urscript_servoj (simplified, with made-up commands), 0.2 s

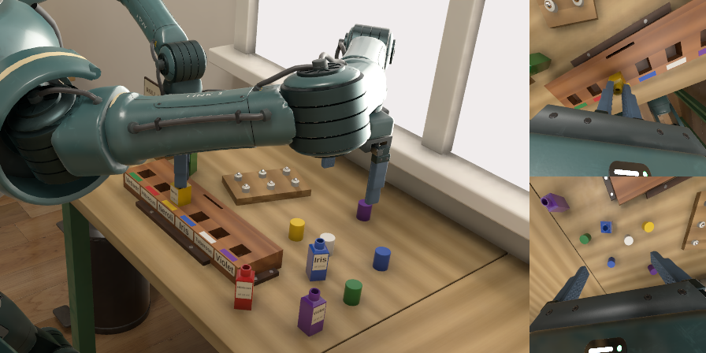R joints 114 51 -114 94 -75 84 -131, 491 -283 164, 0 0 -100, 16 99 0, 110. L joints 104 8 -108 107 -82 70 -124, 344 -35 86, 1 -1 -100, -64 -77 0, 16. Torso joints 367. Base. Camera -242 -943 699, 57 66 -49, 79 -61 7
right: servoj([1.9824, 0.8814, -1.9921, 1.6321, -1.3171, 1.4626, -2.2948])
right: rq_move(0)
left: servoj([1.8133, 0.1331, -1.8894, 1.8722, -1.4235, 1.2239, -2.1602])
left: rq_move(217)
set_torso([0.367])
set_base([0.000, 0.000, 0.0000])

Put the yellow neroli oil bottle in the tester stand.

right: servoj([1.9823, 0.8805, -1.9918, 1.6303, -1.3164, 1.4633, -2.2956])
left: servoj([1.8118, 0.1340, -1.8914, 1.8731, -1.4258, 1.2216, -2.1602])
left: rq_move(188)
